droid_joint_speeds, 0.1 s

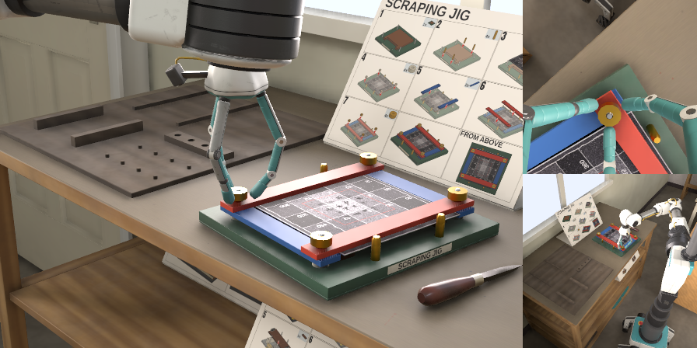R joints 54 86 -61 136 81 -86 46, 387 -380 62, 0 0 -100, 100 8 0, 33, tips 0 -23 199, 20 11 199, -20 11 200. Torso joints 371. Base. Camera -529 -984 508, 80 49 -36, 52 -85 0

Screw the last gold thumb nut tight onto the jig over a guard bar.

[-0.05, 0.00, 0.04, 0.00, 0.00, 0.01, -2.10, 0.81, 0.000, 0.000, 0.000, 0.000, 0.000, 0.000, 0.000, 0.000, 0.000, 0.000, 0.000, 0.000, 0.00]
